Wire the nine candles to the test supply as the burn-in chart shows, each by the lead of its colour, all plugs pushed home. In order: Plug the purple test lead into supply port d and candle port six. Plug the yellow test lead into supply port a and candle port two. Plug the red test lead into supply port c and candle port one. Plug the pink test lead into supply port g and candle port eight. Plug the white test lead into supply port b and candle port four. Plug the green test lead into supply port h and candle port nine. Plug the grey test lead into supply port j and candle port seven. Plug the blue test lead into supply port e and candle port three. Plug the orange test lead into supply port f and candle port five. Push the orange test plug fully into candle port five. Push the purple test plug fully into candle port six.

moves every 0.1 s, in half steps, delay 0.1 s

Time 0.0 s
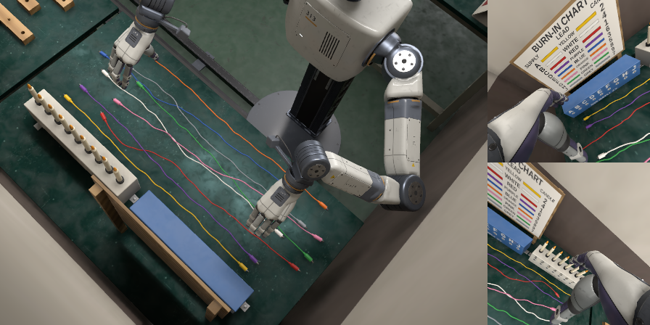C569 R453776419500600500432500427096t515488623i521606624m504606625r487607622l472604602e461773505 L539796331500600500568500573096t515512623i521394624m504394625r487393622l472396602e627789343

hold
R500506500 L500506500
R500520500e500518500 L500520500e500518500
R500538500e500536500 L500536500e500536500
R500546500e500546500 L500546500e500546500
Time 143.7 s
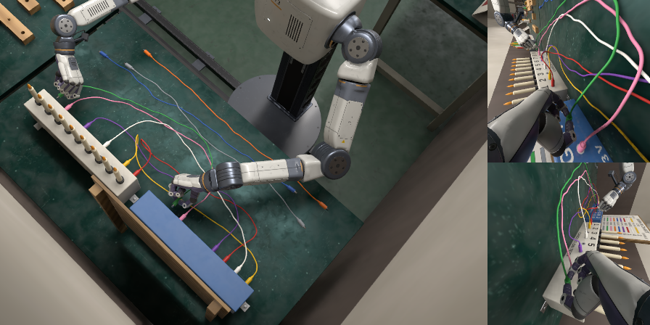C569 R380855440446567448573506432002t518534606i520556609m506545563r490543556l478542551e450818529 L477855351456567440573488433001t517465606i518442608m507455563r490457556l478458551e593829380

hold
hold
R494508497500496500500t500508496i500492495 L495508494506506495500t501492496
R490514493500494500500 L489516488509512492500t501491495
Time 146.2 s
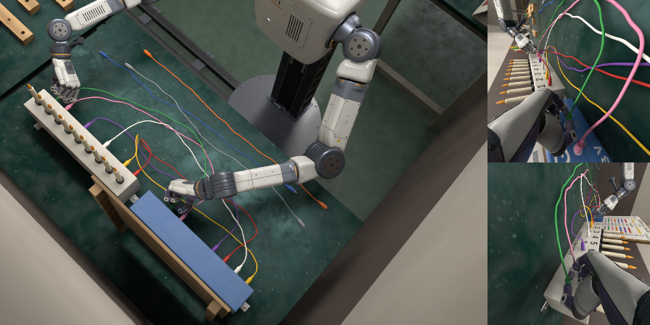C569 R378857437448567447575506434002t518534606i519556609m506545563r490543556l478542551e449817522 L474858348455571446568488428001t518465606i518442608m507455563r490457555l478458551e587826379

L490498487500506503500
L489500486
L488500484500502500500
L486502483
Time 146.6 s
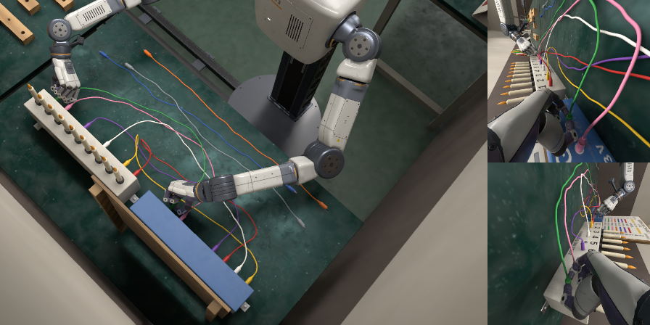C569 R378857437448567447575506434002t518534606i519556609m506545563r490543556l478542551e449817521 L473857347452570448565489425001t520465606i518442608m507455563r490457555l478458551e586825379

L486502483
L488502484
hold
hold
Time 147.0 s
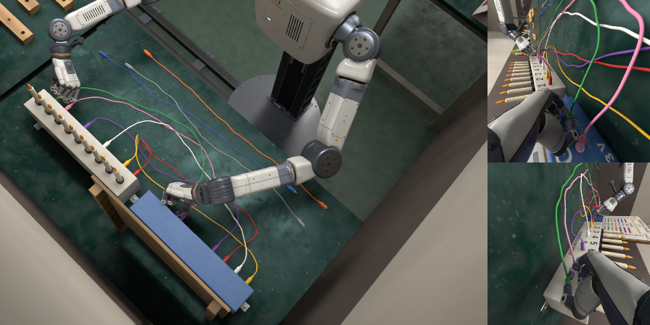C569 R378857437448567447575506434002t518534606i519556609m506545563r490543556l478542551e449817521 L472857346452571448565488425001t521465605i518442608m507455563r490457555l478458551e584824379

R495500494 Lt499483490
R492498491
R490498490499500501500
R489500491
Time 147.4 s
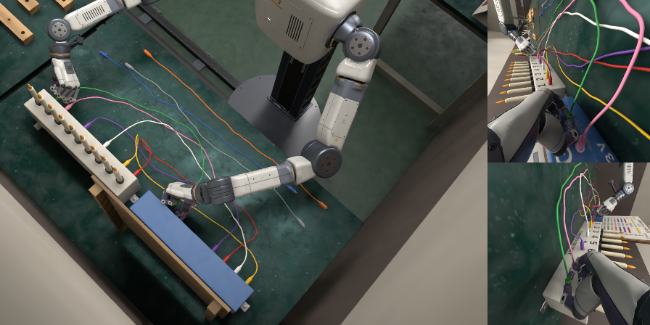C569 R378857437448567447575506434002t518534606i519556609m506545563r490543556l478542551e449816521 L472857346452571448565488425001t521465606i518442608m507455563r490457555l478458551e584824379

R489500491
R489500491500498500500
R489500491
Lt498483490i504517489
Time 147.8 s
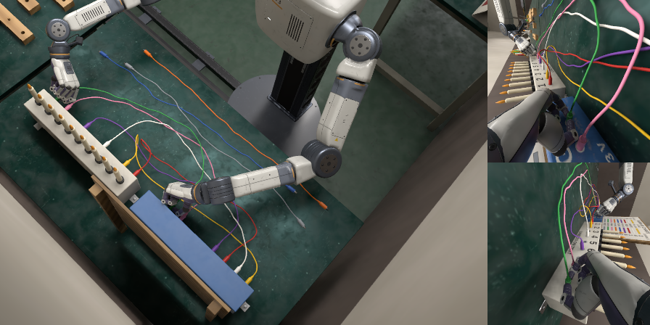C569 R377857436448567446576506435002t518534606i519556609m506545563r490543556l478542551e449816520 L472857346452571448565488425001t521465606i518442608m507455563r490457555l478458551e584824379

hold
hold
R496500496t500510495i501490494
R500500500t499500500i500499500
R500504503t500498500i500502500
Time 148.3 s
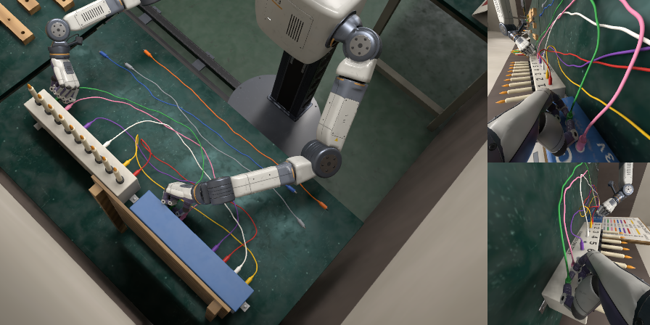C569 R377857436448566446576507435002t519534606i518556609m506545563r490543556l478542551e449816520 L472857346452571448565488425001t521465605i518442608m507455563r490457555l478458551e584824379

R501508504501498499500t500496501i500504500
R500510503
Rt500499500
Rt500502499i500502499m500499505r500500503l500499501
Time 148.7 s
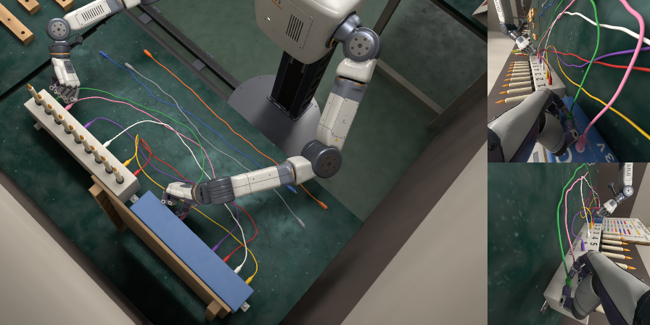C569 R378857437449567446576506436007t518530607i518560609m506545563r490543556l478542551e449816521 L472857346452571448565488425001t521465605i518442608m507455563r490457555l478458551e584824379

Rm500499506 Lt497483491
Ri500501499m500500506r500499504l501498505
Rm500500506r500497506l501499504
Rt499501500i500499500m500499505r500498505
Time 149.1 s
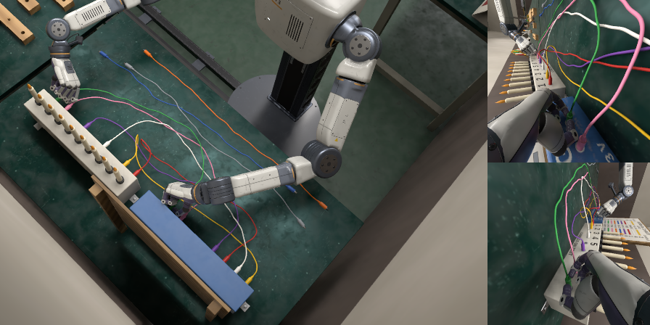C569 R378857437449567446576506436006t518532606i518562608m506544569r490543560l479540554e449816521 L472857346452571448565488425001t520465606i518442608m507455563r490457555l478458551e584824379

Rr500500502l501499503
Rm500500502r500500502
Rl500499502
Rl500500501
R497506497r500499501l500500501
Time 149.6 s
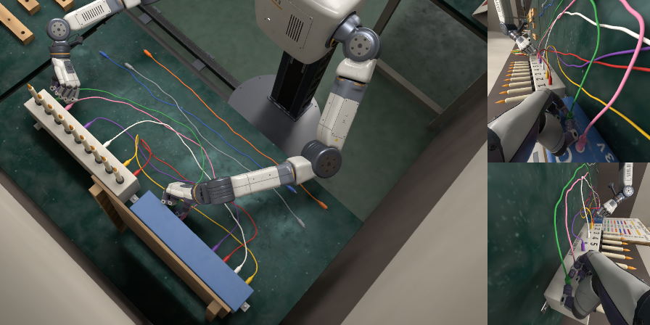C569 R378857437449567446576506436004t517533606i518561608m506543574r490541565l479538558e449816521 L472857346452571448565488425001t520465606i518442608m507455563r490457555l478458551e584824379

hold
hold
R497502497l500501501 Lt496483490
hold
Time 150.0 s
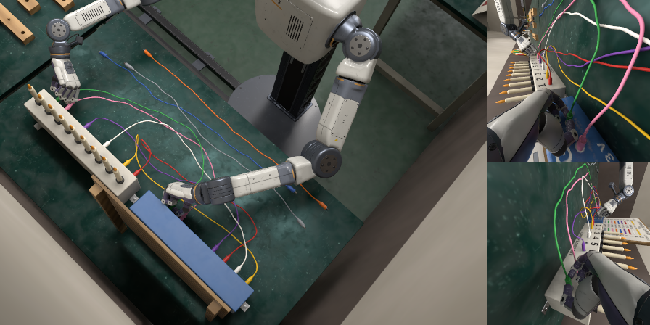C569 R378858437449567446576506436004t517533606i518561608m506544574r490540566l479539560e449816520 L472857346452571448565488425001t519465606i518442608m507455563r490457555l478458551e584824379

hold
R499504496
R499506496
R499506496
hold
Rt500504500i500495500
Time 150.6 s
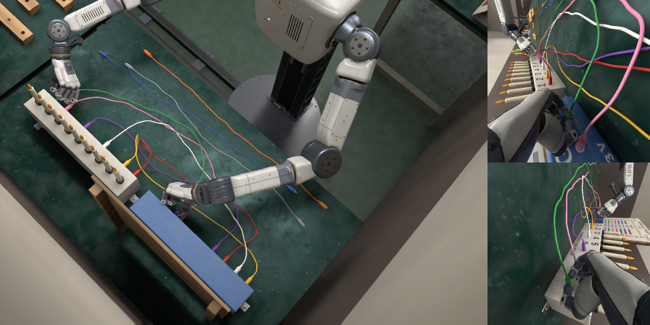C569 R378858437449567446576506436004t517533606i518561608m506544574r490540566l479539560e449816520 L472857346452571448565488425001t519465606i518442608m507455563r490457555l478458551e584824379

hold
Rt500502500i500495499
Rt501505497i501494496m500500499r500500499l500500499
Rt502512493i503489492m500500497r500500497l500500497
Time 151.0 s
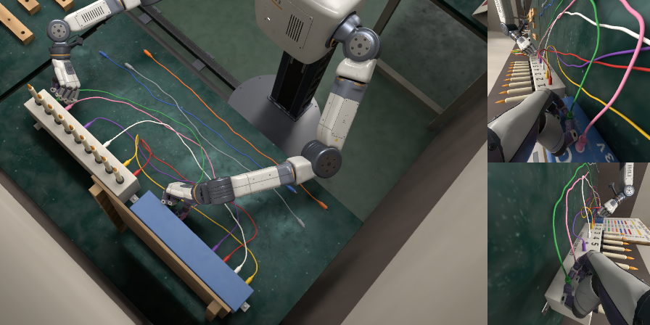C569 R378858437449567446576506436001t517535607i518558609m506544574r490540566l479539560e449816520 L472857346452571448565488425001t519465606i518442608m507455563r490457555l478458551e584824379

Rt502517489i503485489l501500497
Rm500500497r500500497
Rt502518490i501484490m500500497r500500497l501501498
Rm500500497l500500498
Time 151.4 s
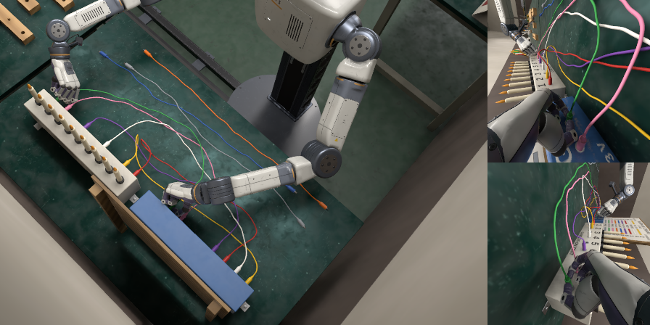C569 R378858437449567446576506436000t518535606i520557608m506544570r490540562l479539557e449816520 L472857346452571448565488425001t519465606i518442608m507455563r490457555l478458551e584824379

R499500496m500500497r500500497l500500498
R496498496t502518489m500500497r500500497l500500498
hold
Rm500500497r500501498l500501498 Lt496483490i504518488
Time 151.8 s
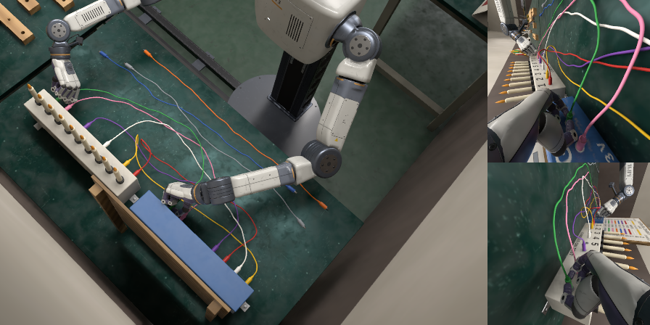C569 R378858437449567446576506436001t518535606i519557608m506544567r490540559l479540554e449816520 L472857346452571448565488425001t519465606i518442608m507455563r490457555l478458551e584824379

hold
hold
R492500491499494501500m500501498r499501499l500501499
R488498487499490501500
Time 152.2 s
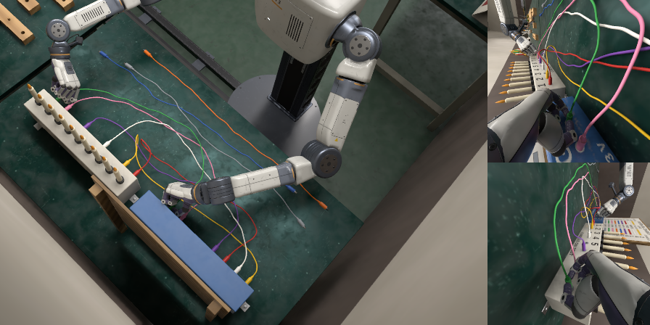C569 R378858437450567445577507437001t518535606i519558608m506544564r490541557l478541552e449816519 L472857346452571448565488425001t518465606i518442608m507455563r490457555l478458551e584824379

R486496483
R486498483499496501500r500502499l500500499
R485500481
R485500481
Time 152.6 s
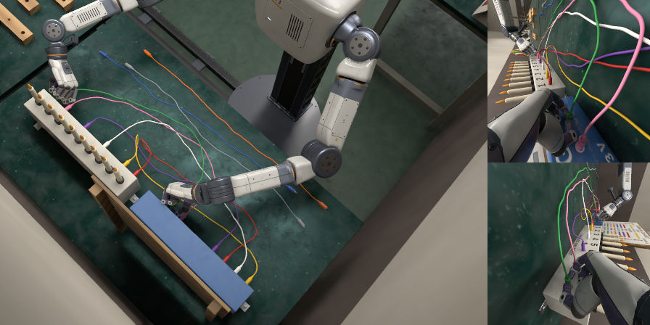C569 R376858436451566443580507440001t520535606i519558608m506545562r490542556l478542551e448814515 L472857346452571448565488425001t518465606i518442608m507455563r490457555l478458551e584824379

R488502481500500500500
hold
hold
hold
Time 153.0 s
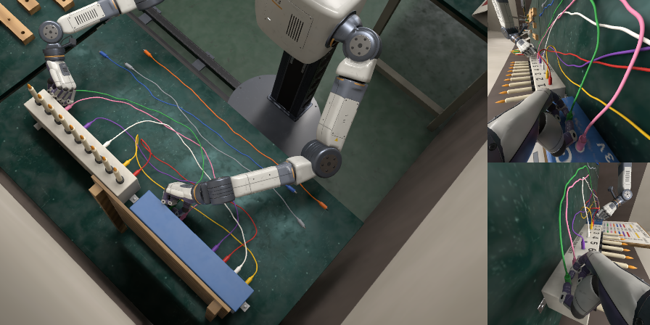C569 R375857434452566443580506440001t520535606i519558608m506545562r490543556l478542551e447812512 L472857346452571448565488425001t518465606i519442608m507455563r490457555l478458551e584824379

hold
R497502494t499509496i501491496 L496500496t498491495i502510495
R499502499t500501500i500499500 L500500500t501500500i500501500
R499498499t500498500i500502500 L501496501t500502500i500498500
R500492500 L503490503t500502500
R505478506t500498500 L508476506
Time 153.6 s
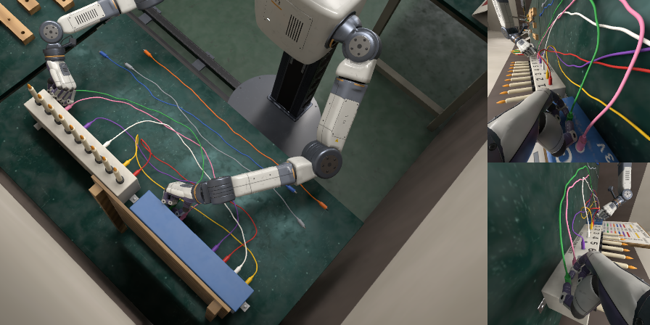C569 R375857434452566443580507440002t520535606i518558608m506545562r490543556l478542551e447812513 L472857346452570447565488425002t518466606i519442608m507455563r490457555l478458551e585824379

R512468516500502500500 L517466515
R525468529500510500500t499497500i500505500m500499505r500498504l501499504e508516581 L532466531500492503500t500503500i499495500m500501504r500502504l501501503
R536478538499518499500t498497501i499505500m500499506r500499504l500499503 L550476541500482503500m500502507r500501503
R545488542499526499500m500501507r500498507l501498506 L575488533500474503500m500502507r500502507l501502506
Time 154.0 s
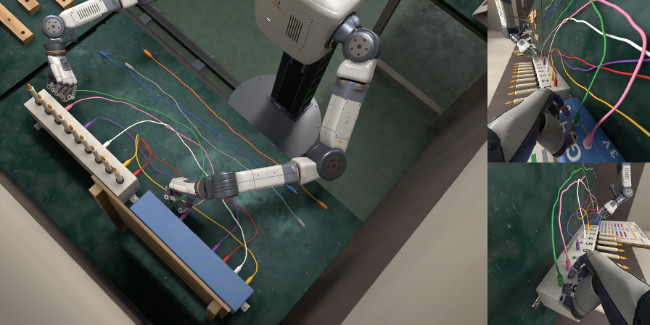C569 R377852437450566444578507438005t520532606i518561608m506544564r490542557l478541552e448814521 L475852349453570447566488426005t518468606i518439608m507456564r490458556l478459551e589824377

R550492541497532500500m500500506l500499503 L596496514500468503500m500500506r500501504l500501503
R553498538497534500500m500499505r500500503l500500503 L605502494500466503500m500499504
R553500535496536498500m500500502r500500502l500500502 L604504485498464504500m500499503r500500502l500500502
R550504535496536498500m500500502r500500502 L601504482498464504500
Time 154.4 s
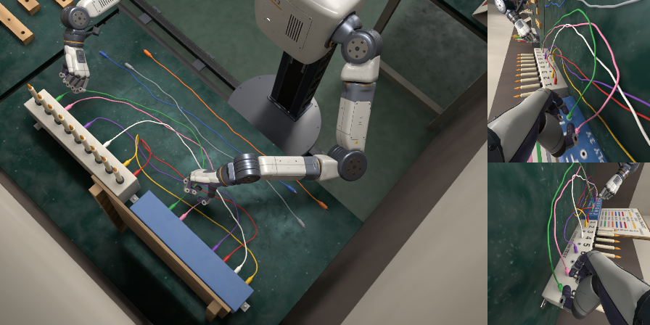C569 R386851446440566455563506423009t518530607i517565608m506544572r490541563l478540557e453817544 L493850353463569438580490441008t518470606i518436608m507457572r490459562l478460556e607829379

R551506534497536500500 L602506483500464503500r500500502e586516526
R554506534497536500500r500500501l501500501 L604504482500464503500r500500502l501500502
R556504533496534498500 L604504482500464503500
R556504533496536498500 L602504480498464504500r500500502
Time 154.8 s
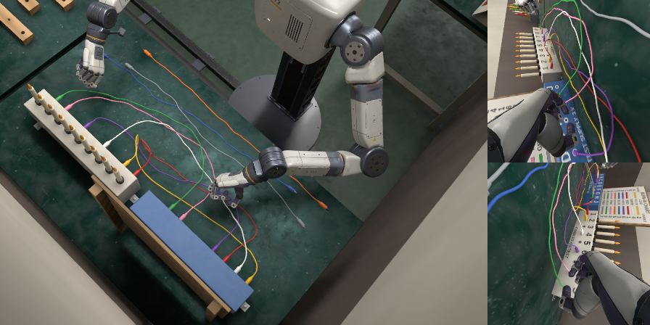C569 R396851454430565471542504409009t518530607i517565608m506544574r490541565l478539559e457813560 L514851349478568430593492463009t518470606i518435608m507456574r490459564l478461558e625831384

R551506534497536497500 L602506480499464501500
R551506534499538499500 L602506480499464501500
R549504534499538499500 L602504480499464501500
R550504535497538500500 L604506482498464504500
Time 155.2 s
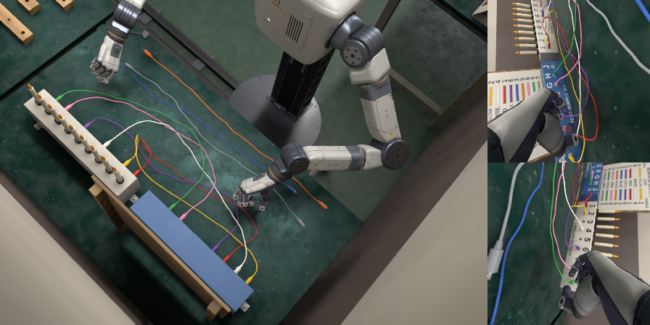C569 R407852461426566486519502402009t518530607i517565608m506544574r490541566l479539559e465817567 L536851345494567426599495487009t518470606i518435608m507456574r490459566l479461559e641830390

R548506537497538500500 L604506482498464504500e565490546
R550510535500538500500 L604506482500464503500e559492548
R549514534500538500500 L601510482499464501500e552494550
R546522531500538500500 L588522483499462501500
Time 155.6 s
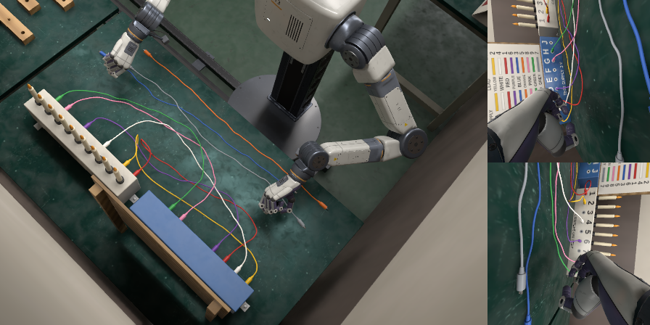C569 R417853469425566504494499400009t518530607i517565608m506544574r490541566l479539559e478830568 L557852342510567426599498511009t518470606i518435608m507456574r490459566l479461559e655827399

R542530529499538499500 L573532486500462503500
R535538522499538499500 L554538490500462503500
R526538516499538499500 L537538493499466501500
R517528509500532500500 L518530496499470501500
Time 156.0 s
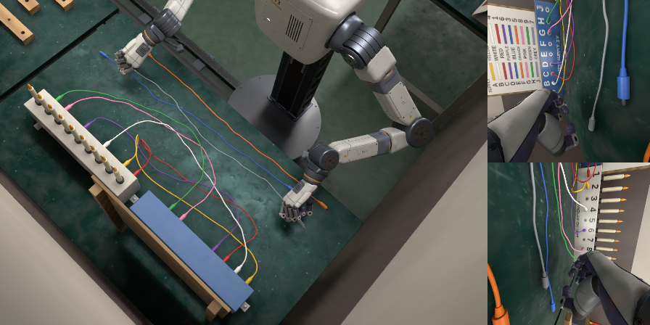C569 R425858476429566522468498405009t518530607i517565608m506544574r490541566l479539559e492842564 L573857339526567431593500536009t518470606i518435608m507456574r490459566l479461559e660831409

R508516503500524500500 L509516497499476501500
R503508500501514499500 L503506500499486501500
L501502499500494500500
R500502500
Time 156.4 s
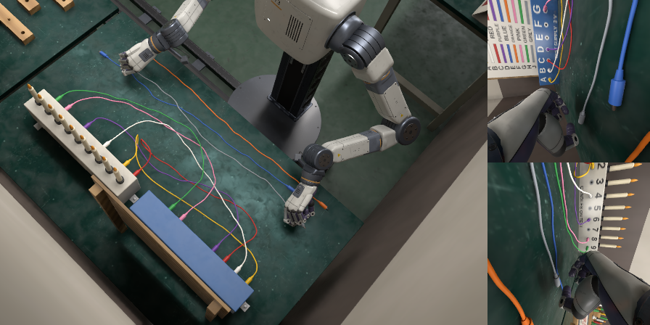C569 R428862478434567534452498412009t518530607i517565608m506544574r490541566l479539559e499849557 L577861339537567436586502551009t518470606i518435608m507456574r490459566l479461559e655838414

L500500500
hold
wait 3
R501498501
R503496503
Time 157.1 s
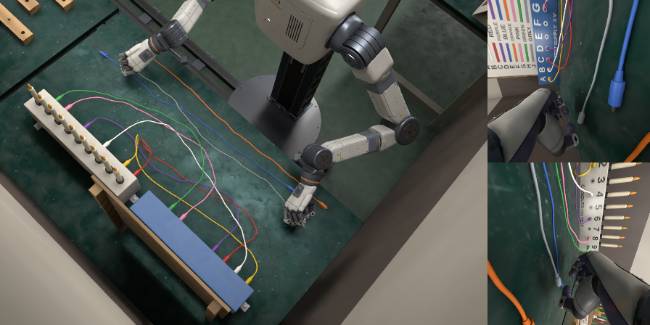C569 R428863478434567535452498412009t518530607i517565608m506544574r490541566l479539559e499849557 L577862339537567436586502552009t518470606i518435608m507456574r490459566l479461559e655838414

hold
hold
hold
R501510499500502500500t499502499i500498499 L500512503t500498499i500502499r500500499
R501518499t500504498i501496498m500500498r500500499l500500499 L500522503t500496498i501504498m500500499r500500498l500500499
